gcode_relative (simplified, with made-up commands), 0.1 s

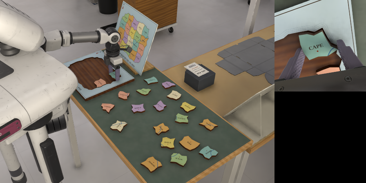R 749 194 35, -1 0 -100, -31 -95 0, 63. Base. Camera -172 -760 973, 59 51 -62, 65 -76 -1

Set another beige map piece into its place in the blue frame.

G91 G1 X0.5 Y-0.6 Z-2.3 A0.0 B0.0 C0.0 S54.7
